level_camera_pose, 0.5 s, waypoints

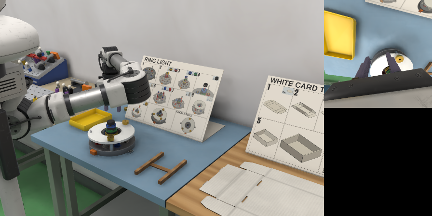R -214 559 1348, -2 100 -5, 97 0 -24, 45. Base. Camera 668, -1 38 92, 100 2 0
R446640587498600495597500476045 B500500500

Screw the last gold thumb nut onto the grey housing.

R445647618503600493589501545045
